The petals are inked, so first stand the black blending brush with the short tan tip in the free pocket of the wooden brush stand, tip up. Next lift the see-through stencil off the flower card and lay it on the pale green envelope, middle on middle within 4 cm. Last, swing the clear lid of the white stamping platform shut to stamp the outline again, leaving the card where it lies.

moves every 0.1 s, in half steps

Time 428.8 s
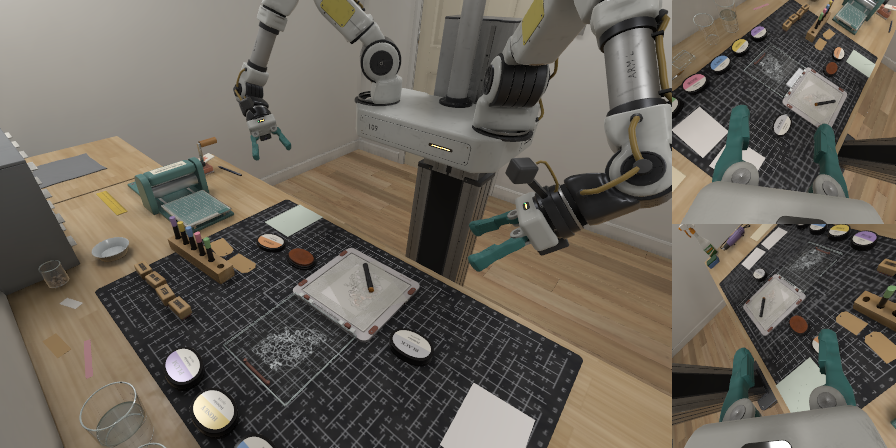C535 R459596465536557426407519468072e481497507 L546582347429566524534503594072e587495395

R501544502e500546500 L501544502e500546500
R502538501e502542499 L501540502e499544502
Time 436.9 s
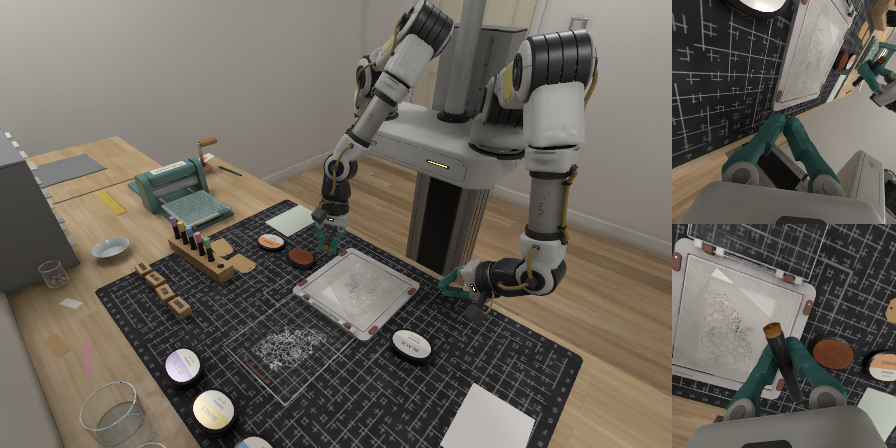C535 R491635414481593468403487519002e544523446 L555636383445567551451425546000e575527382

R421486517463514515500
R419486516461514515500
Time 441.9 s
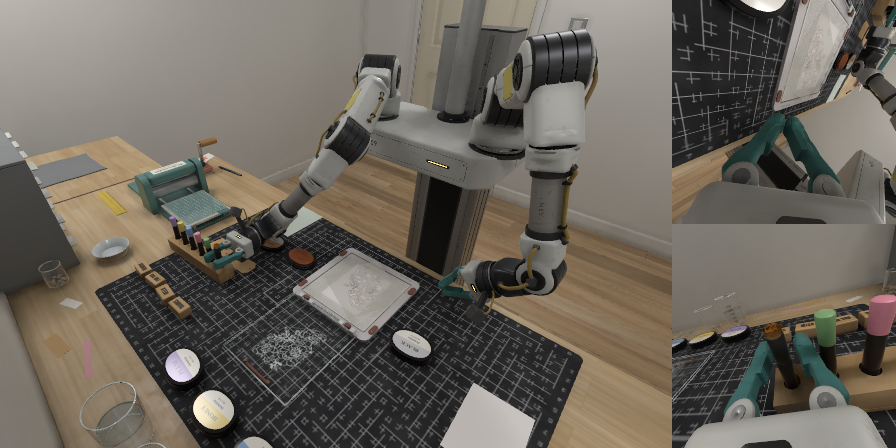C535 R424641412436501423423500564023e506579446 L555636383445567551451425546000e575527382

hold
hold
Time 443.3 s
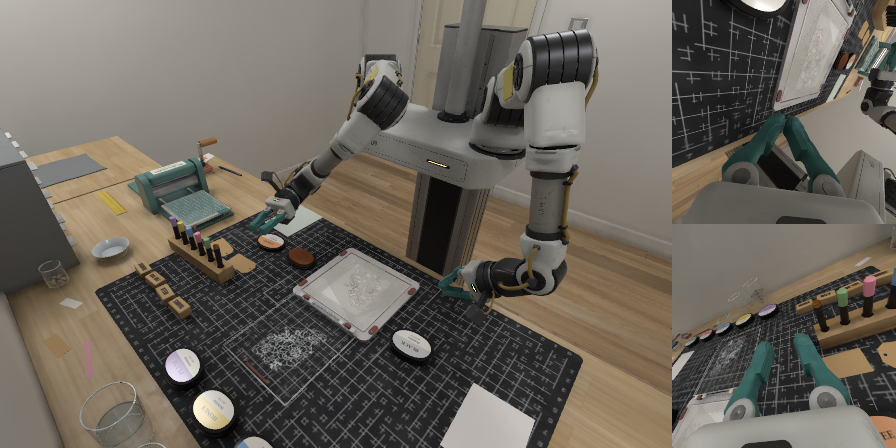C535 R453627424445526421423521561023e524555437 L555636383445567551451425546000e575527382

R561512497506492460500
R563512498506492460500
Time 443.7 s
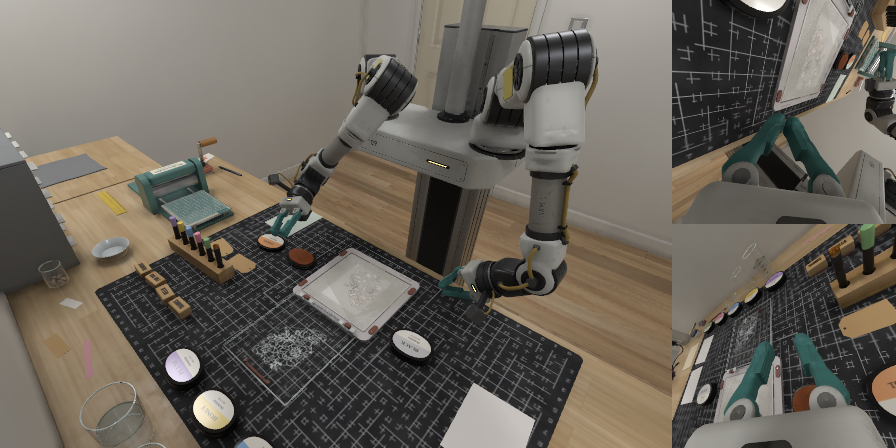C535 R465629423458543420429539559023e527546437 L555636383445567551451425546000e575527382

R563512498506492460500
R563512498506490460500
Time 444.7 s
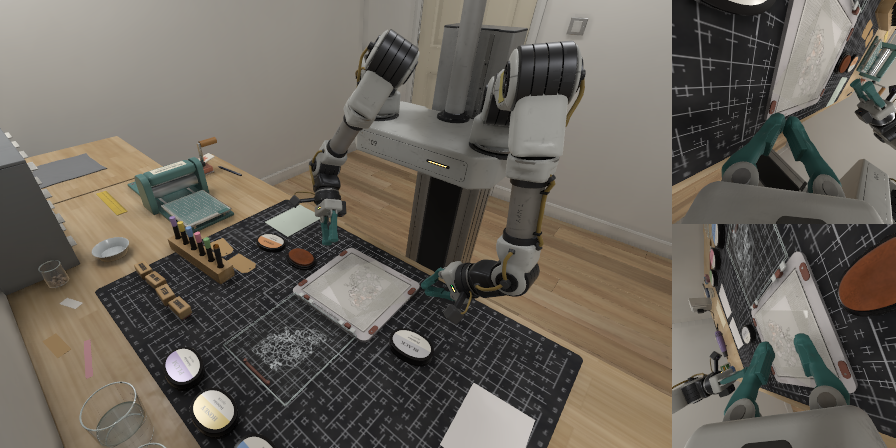C535 R497636422507566425461571558023e527534440 L546641388445566551451425545000e572530382

R565510498506492460500 L459530531
R563512498506492462500 L467528524
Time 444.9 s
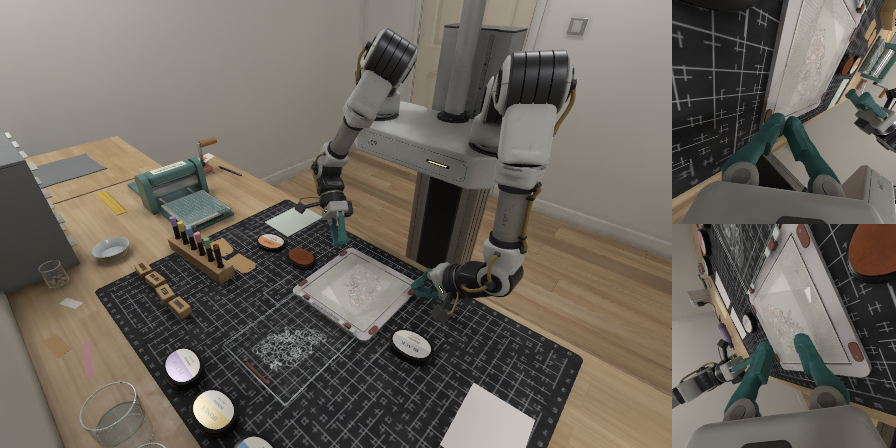C535 R502637422515566426467574559023e527534440 L543644390445567551451425545000e570533382

R548526492506494470500 L475526518
R532540488503496482500 L484524514
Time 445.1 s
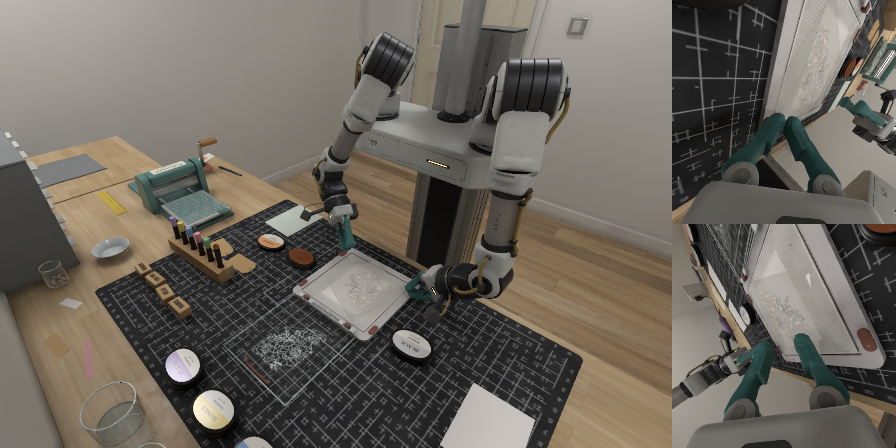C535 R508640421525565428475576560023e526535440 L540648393445567551451425545000e568535382

R518542486 L489522512
R509534490501498498500 L494518507
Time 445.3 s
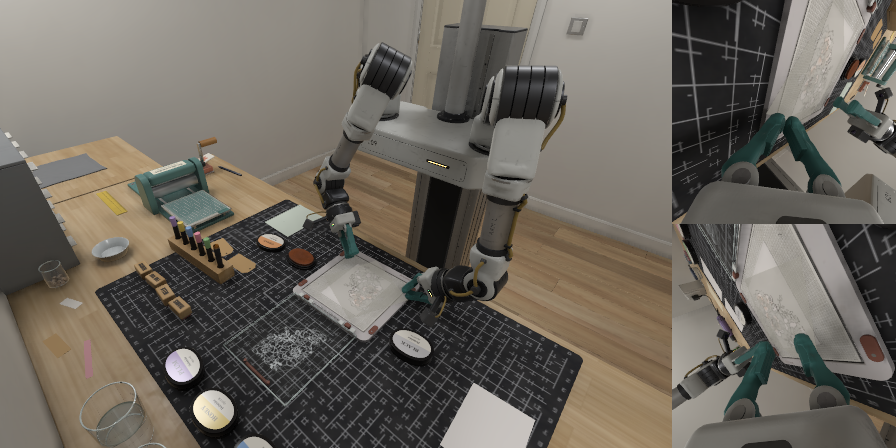C535 R510644419527564428477577560023e525539439 L539650393445567551451425545000e568537381

R503518495 L498510506
hold
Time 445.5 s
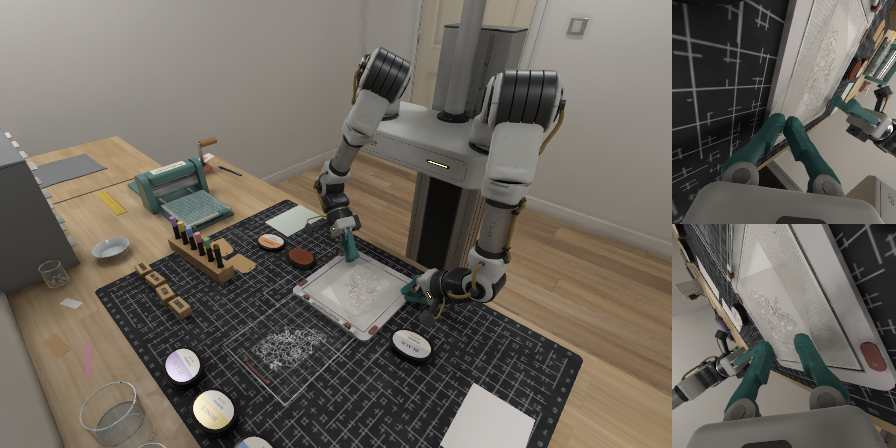C535 R510646419527564429476576560023e525542438 L539651394445567551451425546000e568539381

hold
hold
R499498502500500500533 L500502500
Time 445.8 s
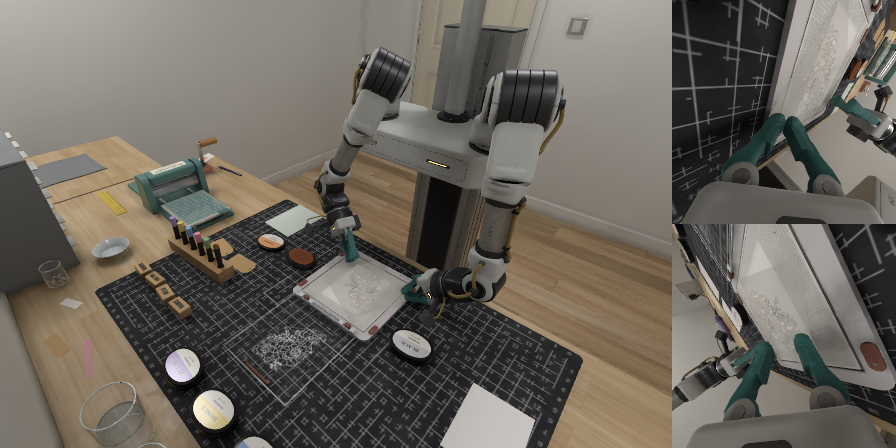C535 R510646419527565429476576560023e525541438 L539651394445567551451425546000e568539381

R500500500 L499504498
L500506500
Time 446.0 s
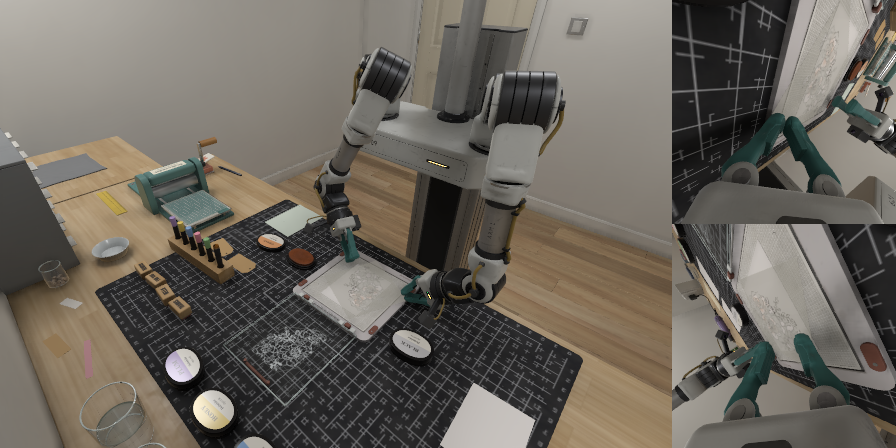C535 R510646418527565429476576560026e525541438 L539651393445567551451425546000e568539381

L499506502
L499504502
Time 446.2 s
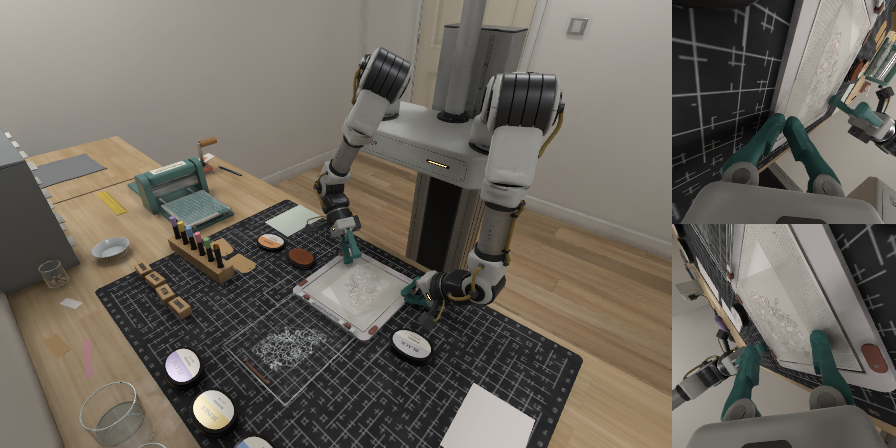C535 R510646418527565429476576560056e525542438 L539652393445567551451425545000e568540381

L499502502
L501502502
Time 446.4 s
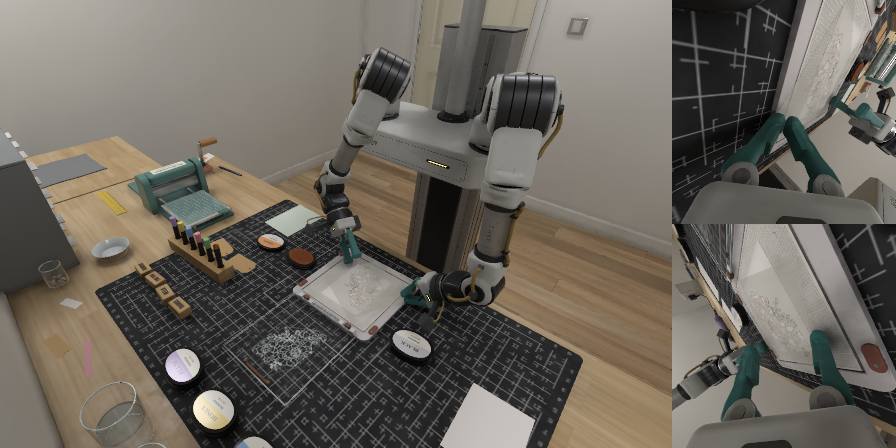C535 R510646418527565429476576560056e525542438 L538653393445567551451425546000e568541381

L501502502
L499502502
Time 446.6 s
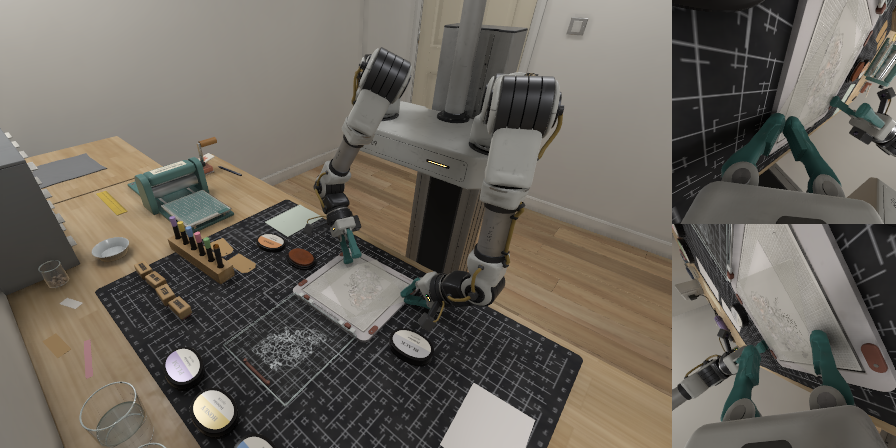C535 R510646418527565429476576560056e525542438 L538653393445567551451425546000e568541381

hold
L499504502
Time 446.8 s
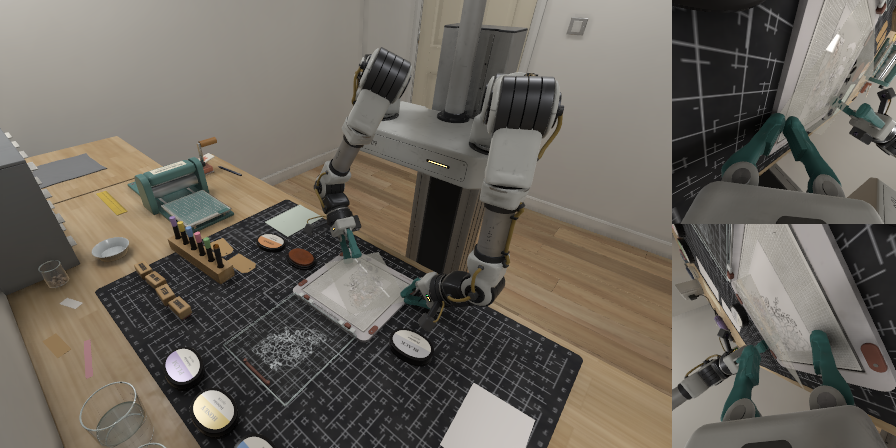C535 R510646418527565429476576560056e525542438 L538653393445567551451425546000e568541381

hold
L499506502
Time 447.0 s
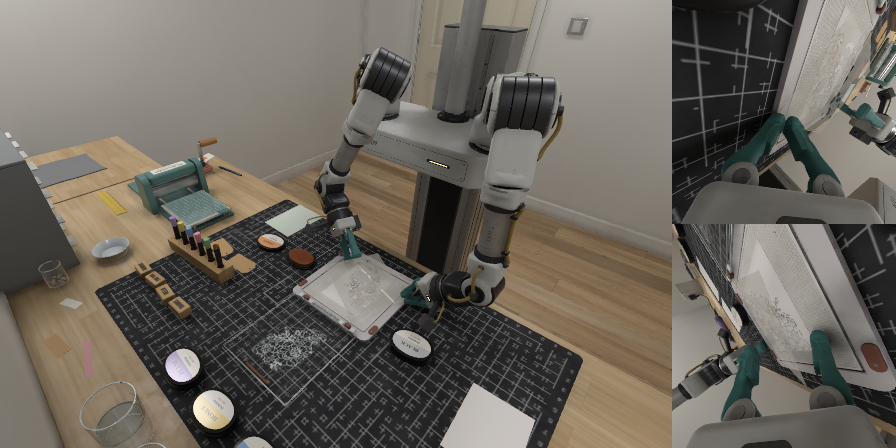C535 R510646418527565429476576560056e525542438 L538653393445566551452425545000e568541380

hold
hold
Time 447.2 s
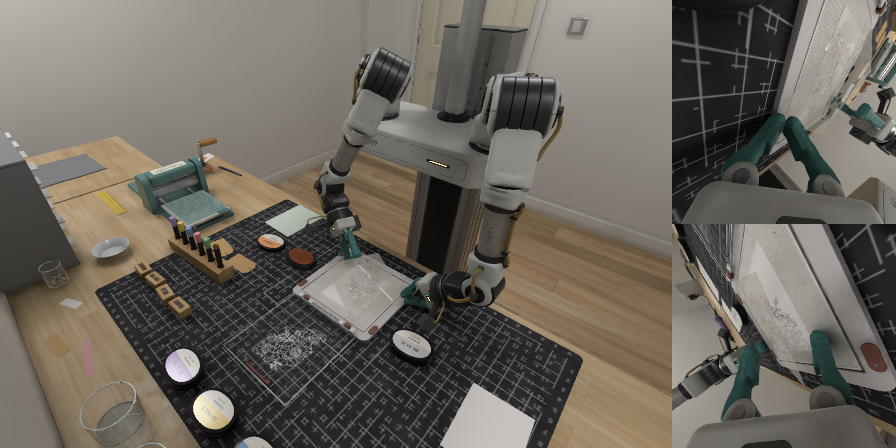C535 R510646419527565429476576560056e525542438 L538653393445566551452425545000e568541380

R503496495493500504500
R507494487485500509500
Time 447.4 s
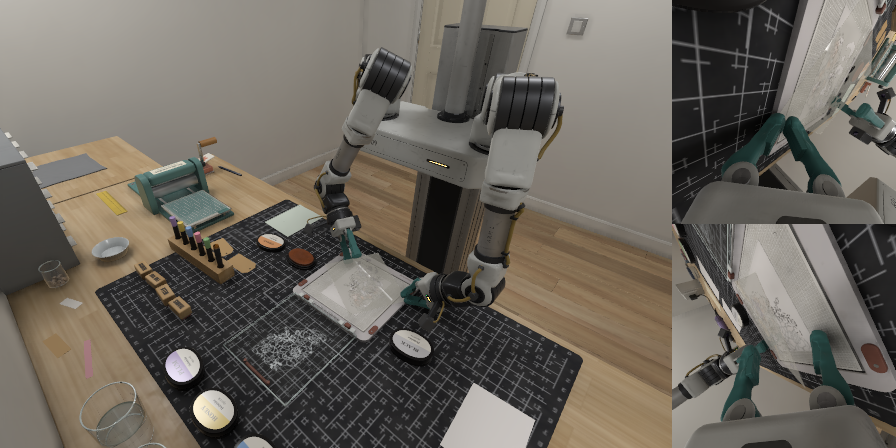C535 R510646418527564428476577559056e525542438 L538653393445566551452425545000e568541380

R510494484482500512500
R510496486482500512500
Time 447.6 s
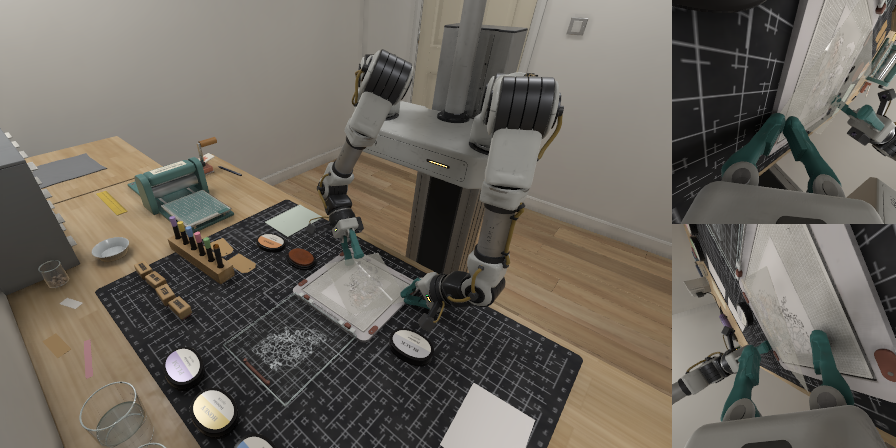C535 R511646416524560424472579554056e526543438 L538653393445566551452425545000e568541380

R506496493
hold
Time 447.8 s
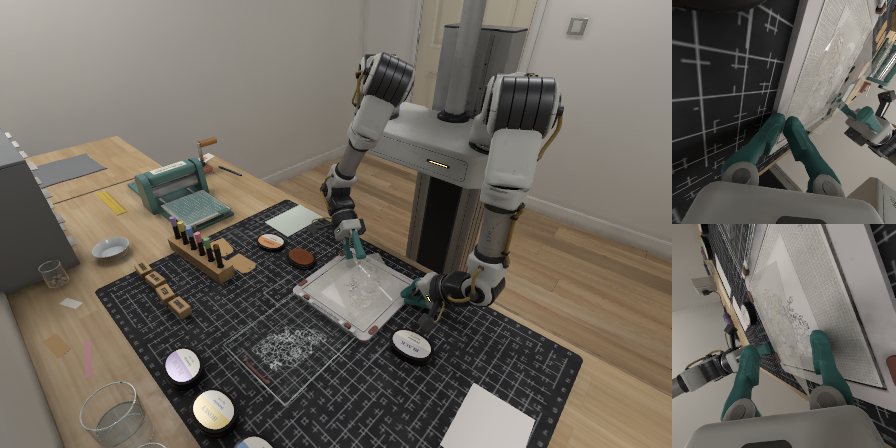C535 R512645415523558421470581551056e526544438 L538653393445566551452425545000e568541380

R500498500
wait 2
R499498502498500499460
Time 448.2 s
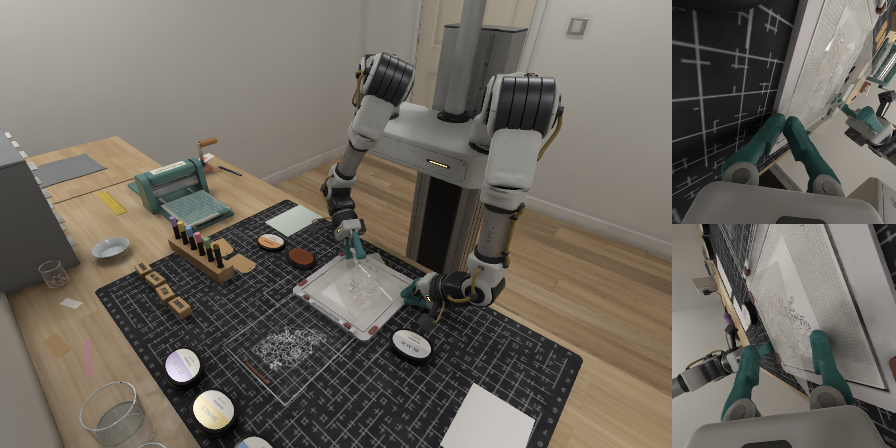C535 R512645415523557421470581550056e526544438 L538653393445566551452425545000e567541380

R499498502498500499460
R501498502500500500460
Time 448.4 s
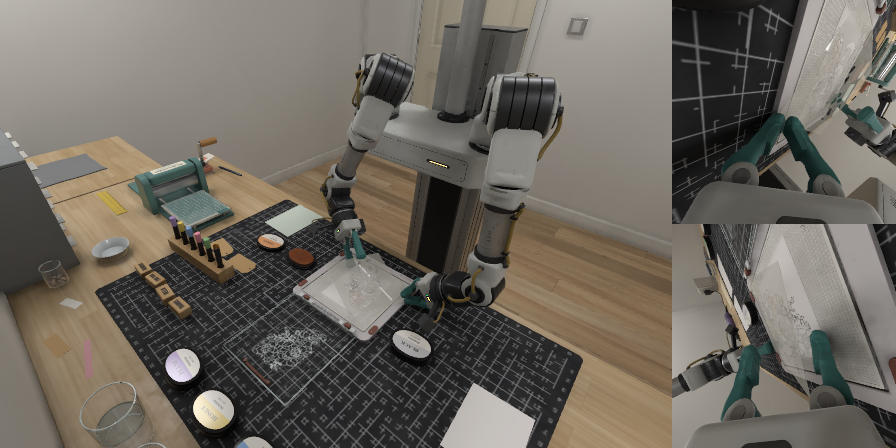C535 R512645415523557421470581550056e526544438 L538653393445566551452425545000e567541380

hold
R499498502500500500460
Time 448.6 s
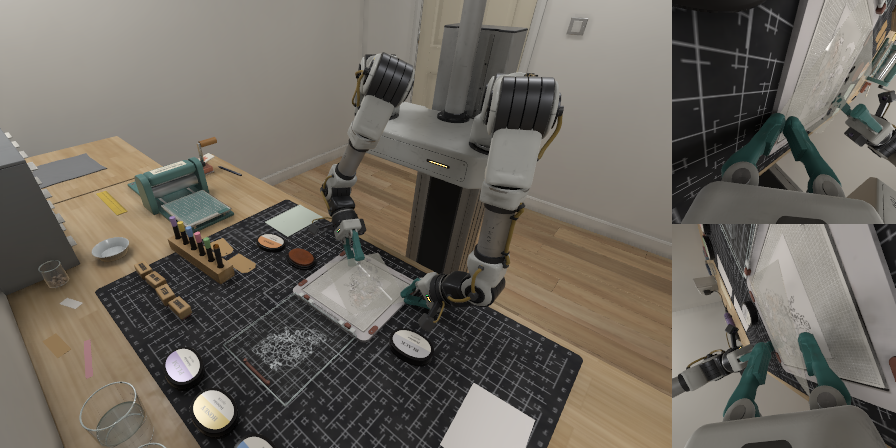C535 R512645415523557421470581550019e526544438 L538653393445566551452425545000e567541380

R499500502500500500482
hold
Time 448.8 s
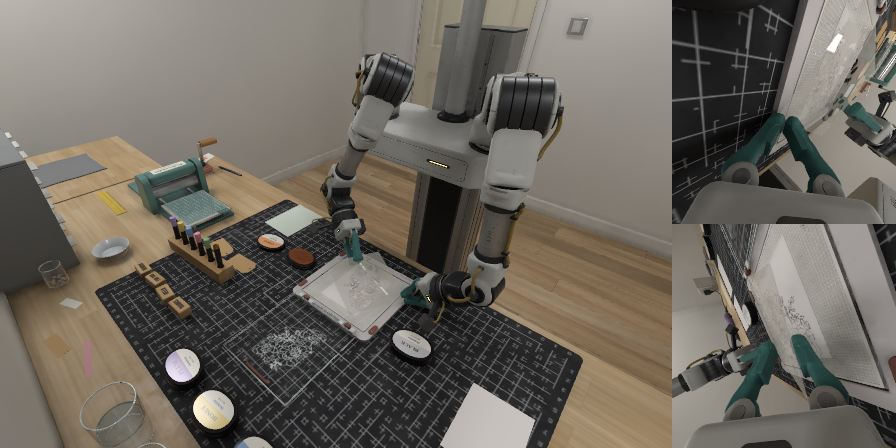C535 R512645415523557421470581550016e526544438 L538653393445566551452425545000e567541380

hold
hold
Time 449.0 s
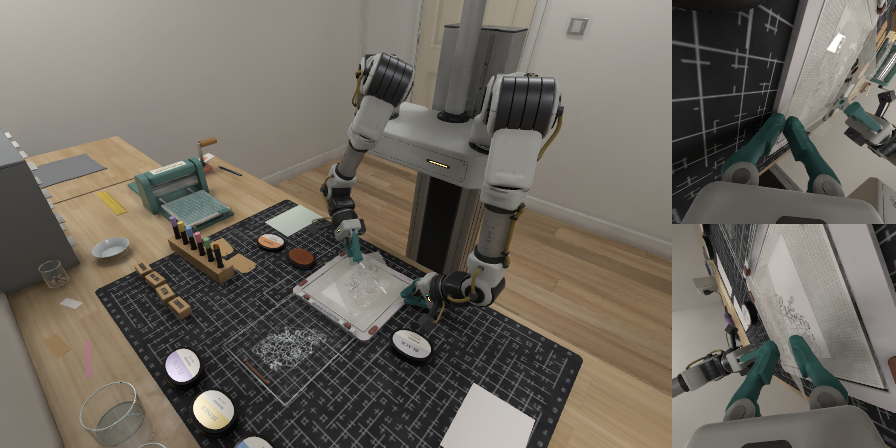C535 R512645415523557421470581550002e526544438 L538653393445566551452425545000e567541380

hold
hold
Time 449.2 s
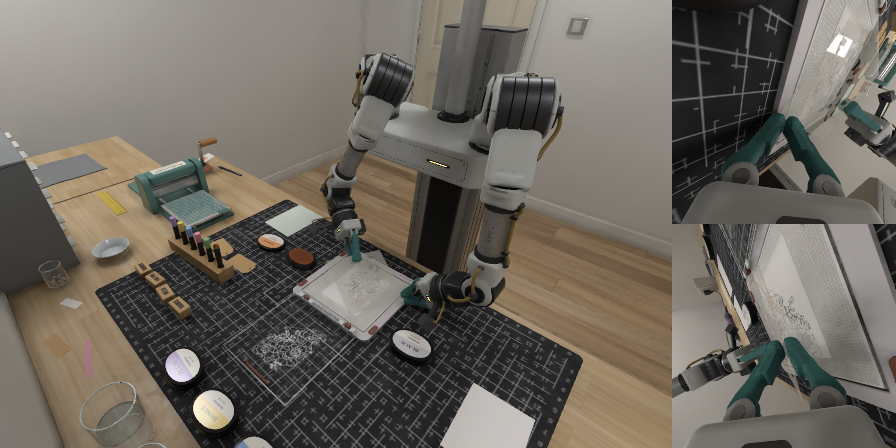C535 R512645415523557421470581550000e526544438 L538653393445566551452425545000e567541380

hold
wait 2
L520474478497494495500
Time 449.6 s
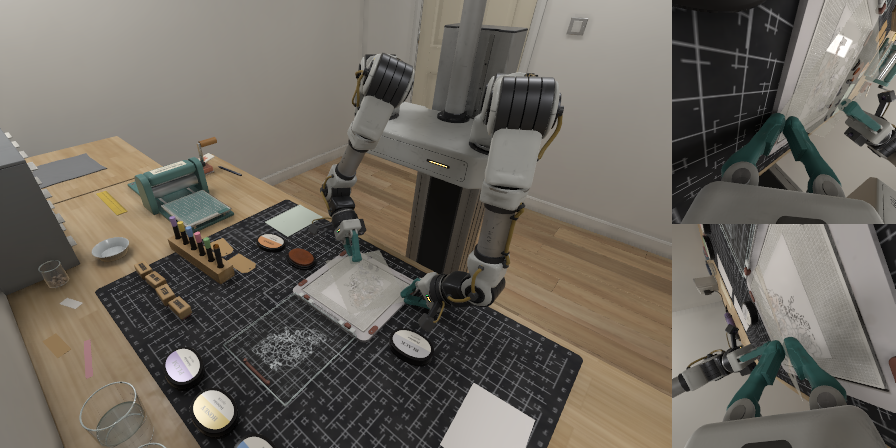C535 R512645415523557421470581550000e526544438 L539653393445567551451425545000e567541380

R499496502 L537444454496488493500
R498482506497502497500 L531426436494480490500
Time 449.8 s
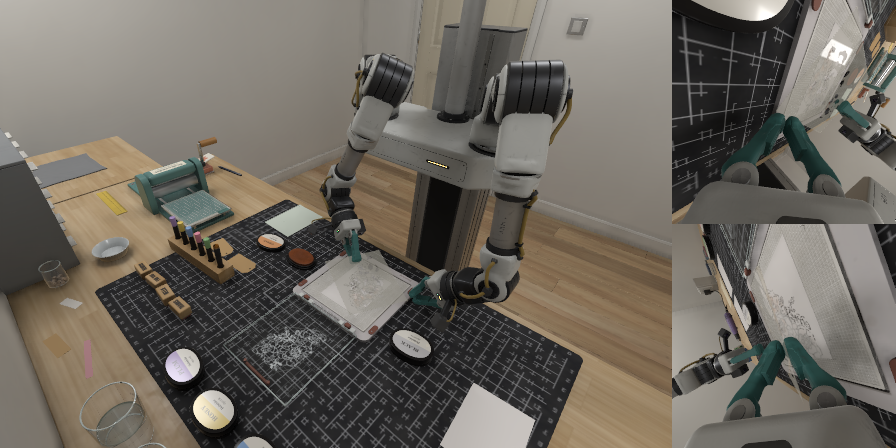C535 R512645415523557421470581550000e526544438 L543646387445569546446428544000e569536381

R495466511492504492500 L509432432493474486500
R490450516488506484500 L467458436494472484500
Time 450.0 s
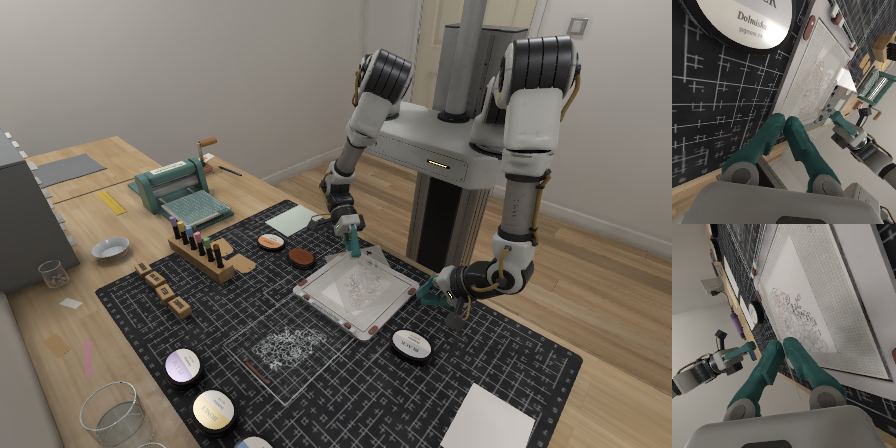C535 R511641416523554419474584548000e525542438 L543640380444573539439432540000e570529384

R484438521483506479500 L427486438493476486500
R473436539483504479500 L406502440495478488500
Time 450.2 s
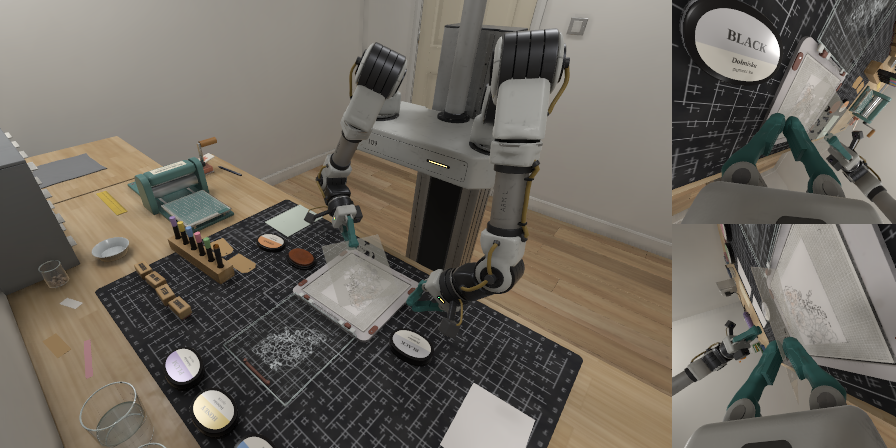C535 R509634418525547415482588544000e522539439 L535640373445577533432436536000e567527386

R460444558484498483500 L402506441494478490500e462518511
R452462574488492489500 L404506442494478490500e462524511
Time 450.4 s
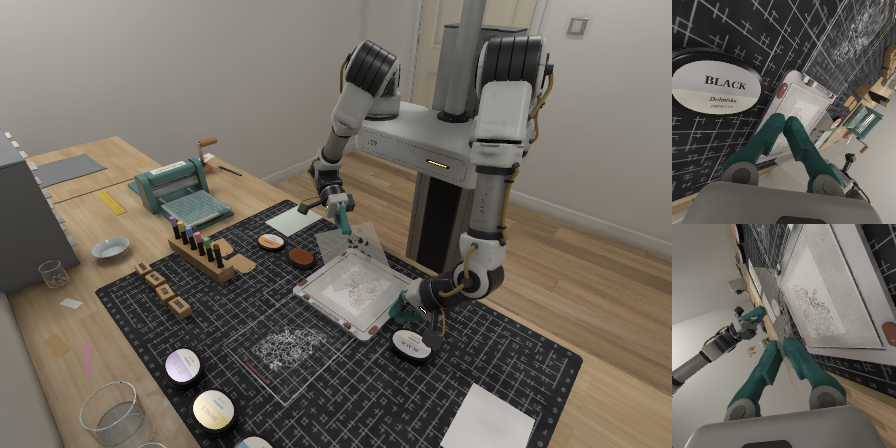C535 R505629425528542414486591540000e518539440 L525641367445579528428439531000e563529387

R447482585493488494500e419520516 L406504442492480490500
R444492589497486497500e396512533 L404504442492480490500
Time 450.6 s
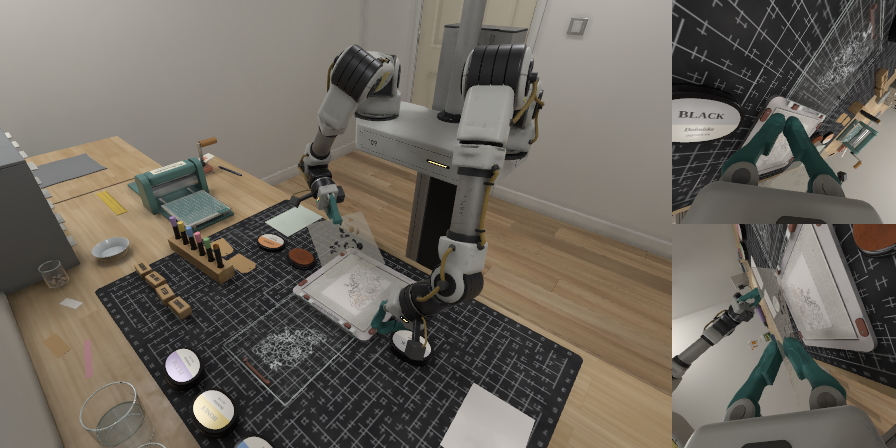C535 R499628433532540414485591538000e510541441 L515641361447581523423442528000e559532388

R439492590499484498500e390504548 L401504443492478490500
R439496592499484498500e391502560 L402506441492478490500
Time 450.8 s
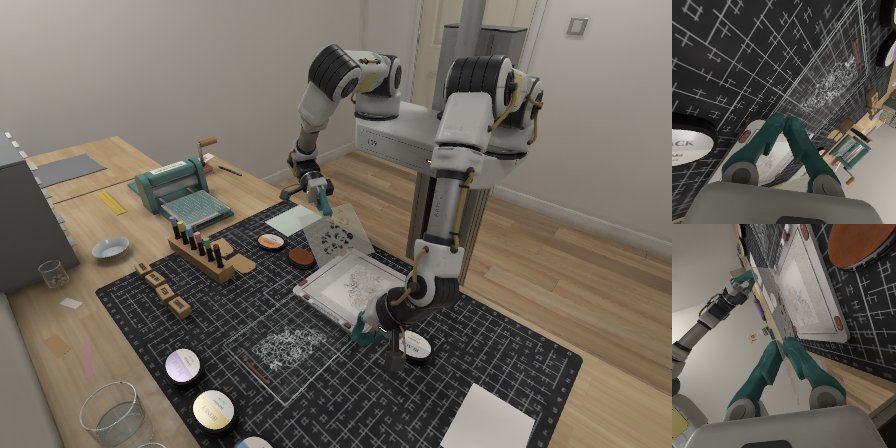C535 R493627442537540416484592536000e499541446 L505642355449584518419446523000e554536390

R441498592498484499500e396500572 L406506440492478490500
R443506591498484499500e405506579 L406506440492478490500
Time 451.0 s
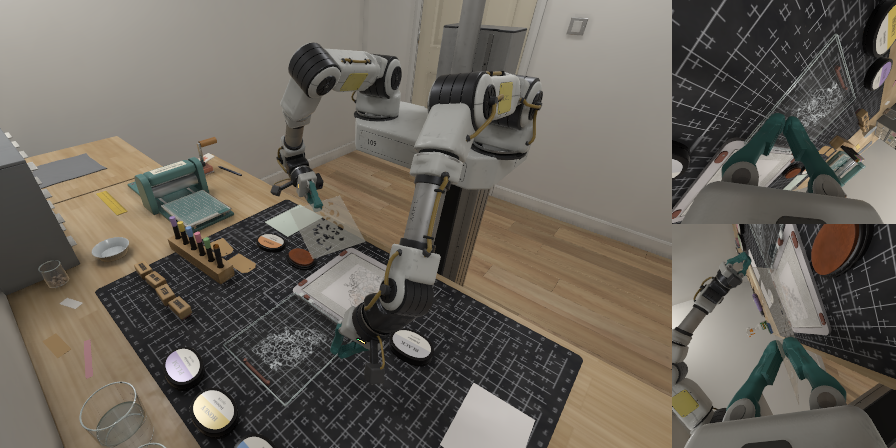C535 R489627449540539417483592535000e489541453 L498643350450586514416449519000e549542392

R443512591500482500500e417514582 L411504446492480490500
R444518589500484500500e431526575 L442502468495486495500
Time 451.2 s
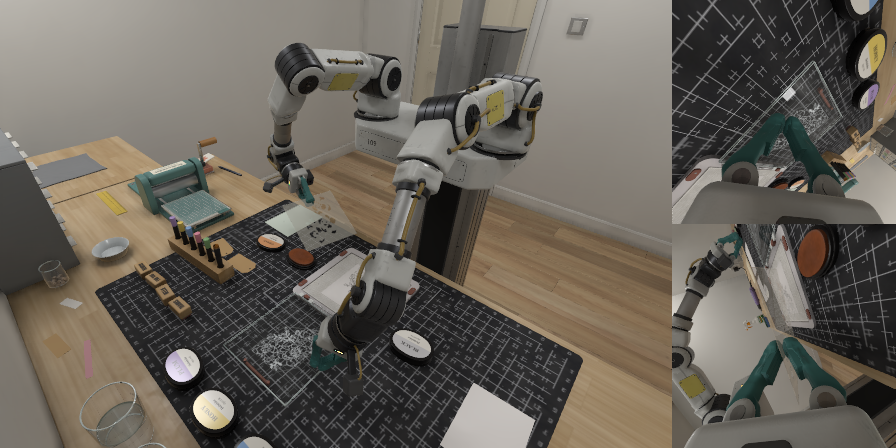C535 R481629460546538420481592533000e480543461 L487643343454588508413453513000e546550394

R441520590500484500500e439532577 L474500489
R443522591500484500500e447536577 L496498499
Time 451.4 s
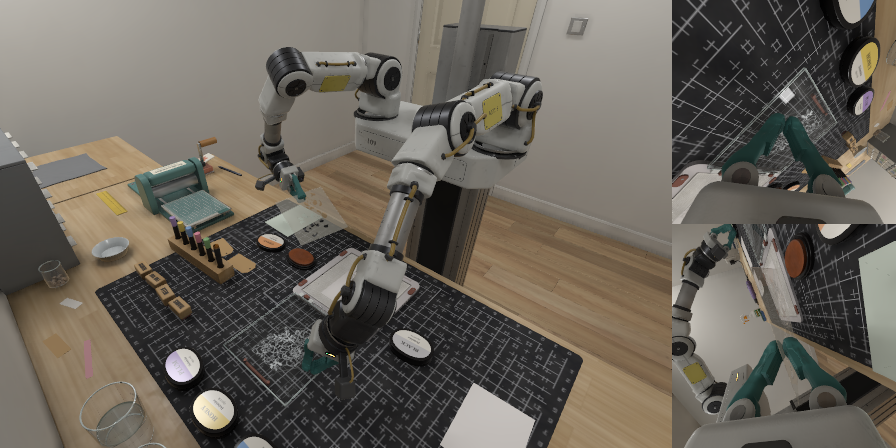C535 R475631469550538422480593532000e474546469 L486643342454588507412453512000e545554394

R447522585500486500500e455536579
R451522576499490502500e464530575
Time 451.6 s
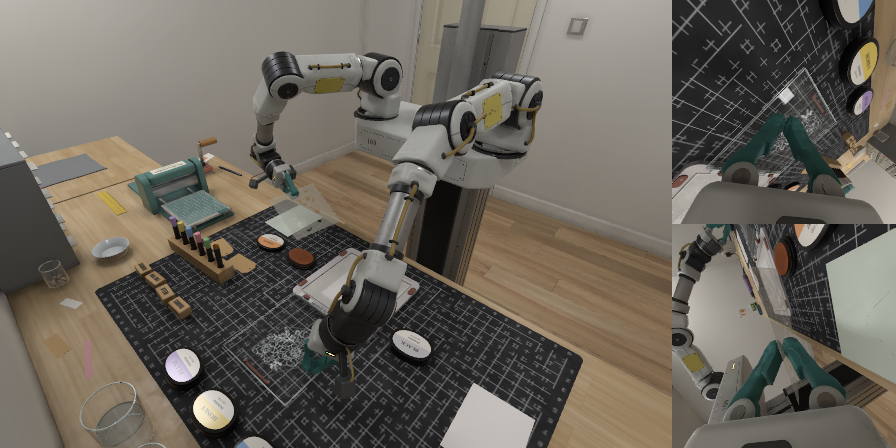C535 R471633476553537424479593531000e469549476 L486643342453588507413453512000e545554394

R458520566499492502500e474534561
R468520552e482526553
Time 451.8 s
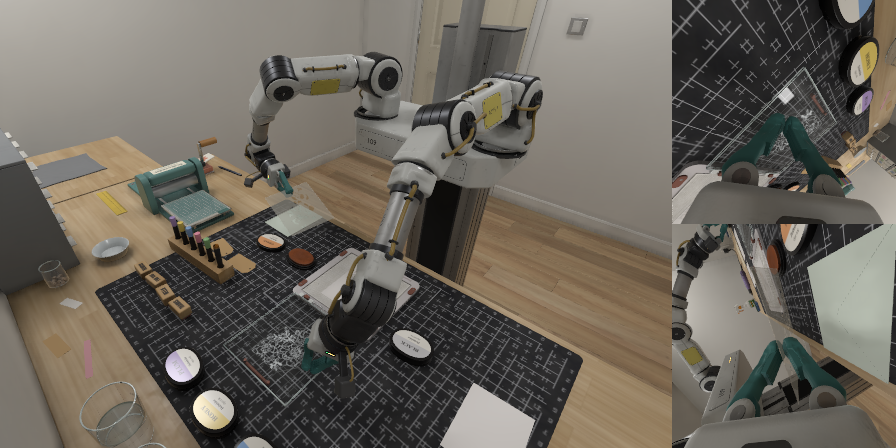C535 R465635484556537426478593530000e466552483 L486643342453588506413453512000e545554394

R478518538e485518548
R488512522e491510533
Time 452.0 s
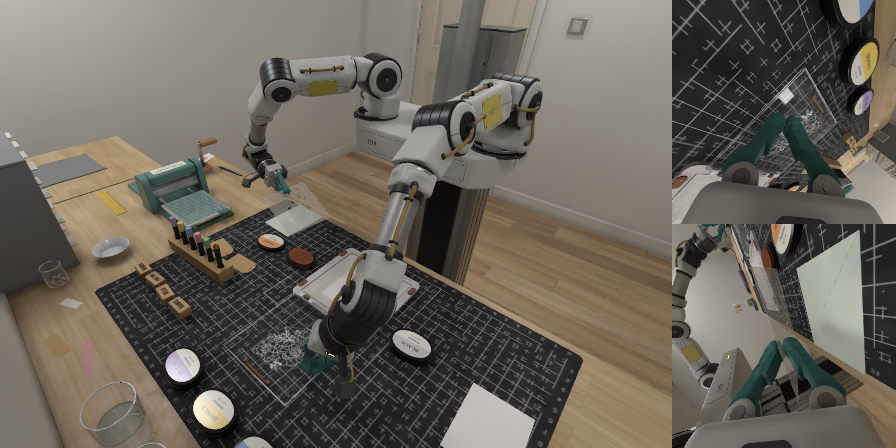C535 R463637487556537426477593530000e465554488 L486643342453588506413453512000e545554394

hold
hold
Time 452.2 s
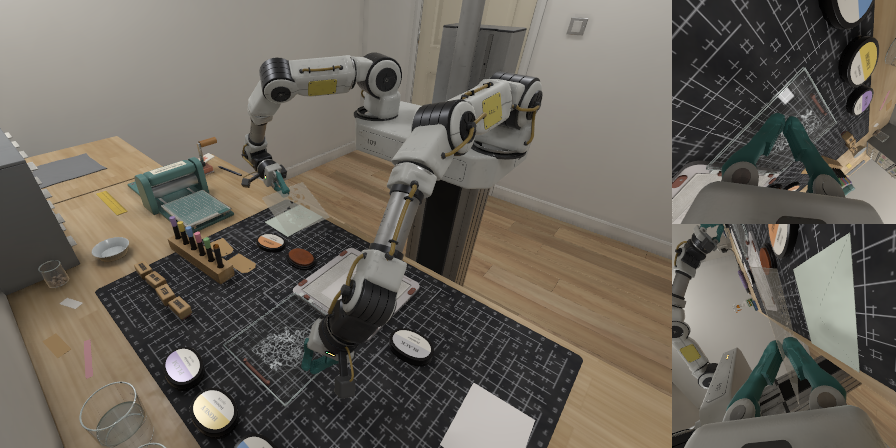C535 R463638488556538426477593530000e464555490 L486643342453588506413453512000e545554394

hold
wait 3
R504498499 L504498501
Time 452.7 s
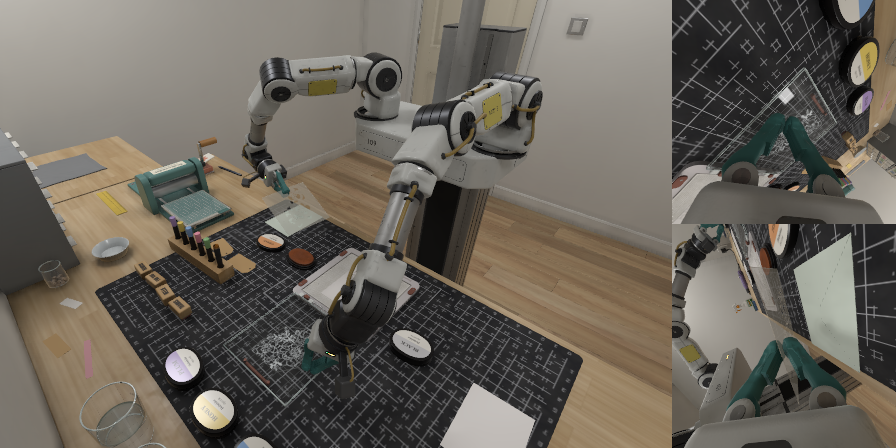C535 R463638488556538426477593530000e464554490 L486643342453588506413453512000e545554394

L506498502
hold
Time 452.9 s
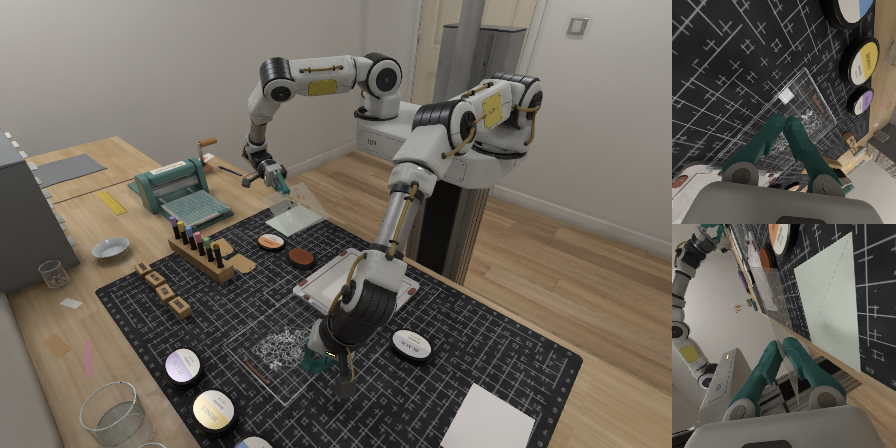C535 R463638487556538426477593530000e464554490 L486643342453588506413453512000e545553394

hold
hold
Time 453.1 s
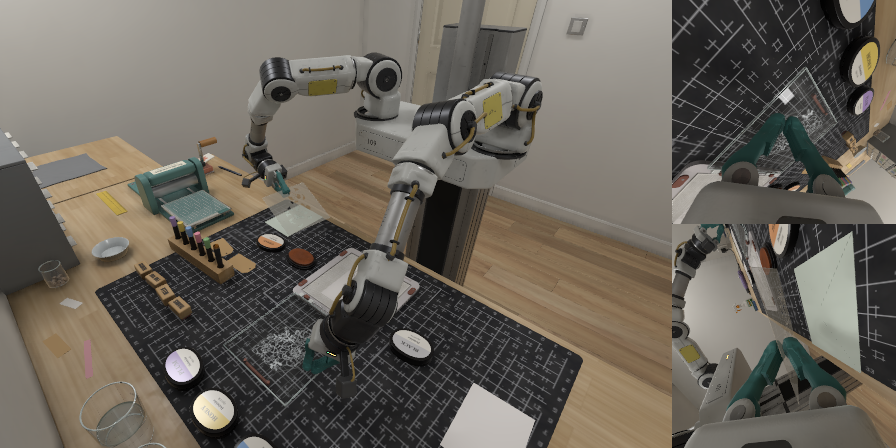C535 R463638487556538426477593530000e464554490 L486643342453588506413453512000e545553394

R503524505
R504548509
